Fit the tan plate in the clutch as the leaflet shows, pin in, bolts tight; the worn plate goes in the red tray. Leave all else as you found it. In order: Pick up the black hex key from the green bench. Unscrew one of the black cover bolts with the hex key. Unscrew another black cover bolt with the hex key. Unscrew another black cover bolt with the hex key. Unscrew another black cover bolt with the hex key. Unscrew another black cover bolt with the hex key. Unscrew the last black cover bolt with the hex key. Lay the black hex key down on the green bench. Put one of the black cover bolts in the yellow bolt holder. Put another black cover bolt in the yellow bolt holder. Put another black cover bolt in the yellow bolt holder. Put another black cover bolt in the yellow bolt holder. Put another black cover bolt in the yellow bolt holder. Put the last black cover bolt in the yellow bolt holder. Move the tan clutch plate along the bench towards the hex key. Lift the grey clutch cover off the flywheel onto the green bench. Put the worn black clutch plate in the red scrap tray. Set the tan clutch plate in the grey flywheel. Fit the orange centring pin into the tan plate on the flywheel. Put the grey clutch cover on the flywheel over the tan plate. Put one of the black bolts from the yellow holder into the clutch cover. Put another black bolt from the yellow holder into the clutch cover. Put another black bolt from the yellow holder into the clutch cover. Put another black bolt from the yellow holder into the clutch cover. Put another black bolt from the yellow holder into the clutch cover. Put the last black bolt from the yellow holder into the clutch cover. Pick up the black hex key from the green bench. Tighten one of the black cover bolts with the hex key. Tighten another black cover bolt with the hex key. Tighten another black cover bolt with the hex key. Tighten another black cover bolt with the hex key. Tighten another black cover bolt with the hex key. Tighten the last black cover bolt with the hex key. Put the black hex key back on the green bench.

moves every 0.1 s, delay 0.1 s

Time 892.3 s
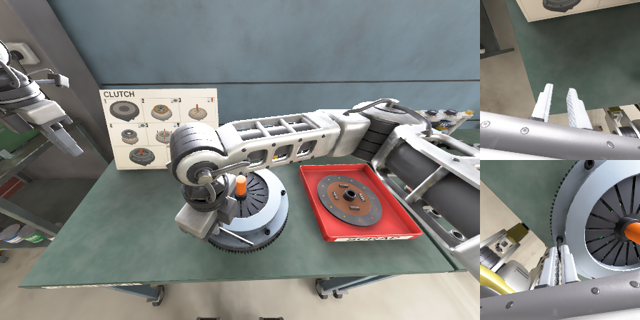C545 R487589285500600500523500597005e556540304 L395569324500600500594500465024e374532257 E500545

R500500503500442500500
R499500504500442500500
R499500504500442500500
R499501503500441500500
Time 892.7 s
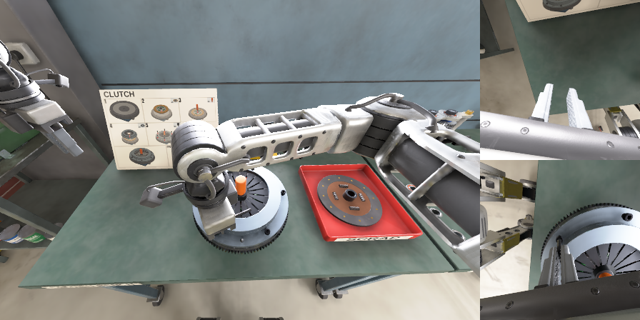C545 R487589286500600500440500580005e556538304 L395569324500600500594500465024e374532257 E500545

R498501502500441500500
R497500502500442500500
R496500501500442500500
R496500500500441500500
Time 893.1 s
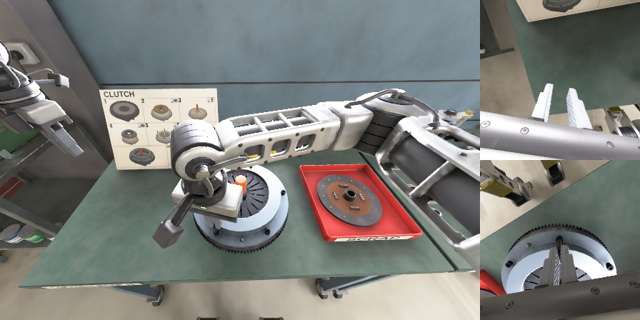C545 R486590287500600501400500504005e556536304 L395569324500600500594500465024e374532257 E500545

R496500499500441500500
R497500499500442500500
R497500498500442500500
R497500498500441500500
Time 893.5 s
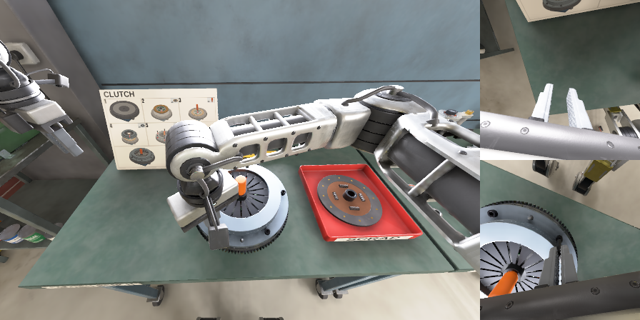C545 R484590286500600500433500425005e554535304 L395569324500600500594500465024e374532257 E500545

R498501497500441500500
R499501497500446500500
R500500498500466500500
R500499499500488500500
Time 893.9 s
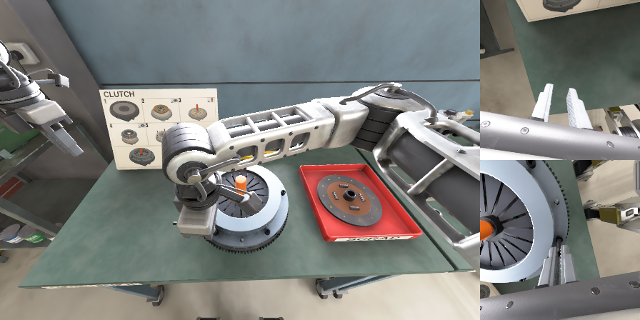C545 R484590285500600500501500400005e553534304 L395569324500600500594500465024e374532257 E500545

hold
R500500500500500500500
hold
R500502500500502500500
R500503501500504500500
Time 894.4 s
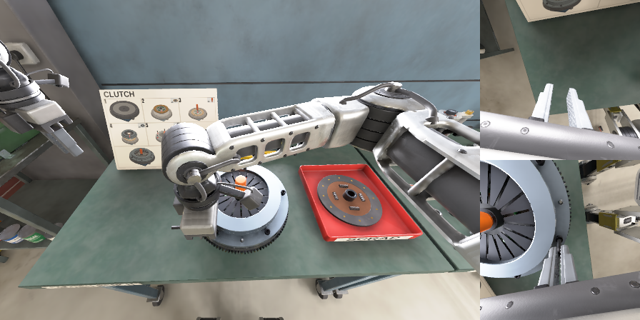C545 R484590285500600500502500400005e553534304 L395569324500600500594500465024e374532257 E500545

R500503501500505500500
R500503501500505500500
hold
hold
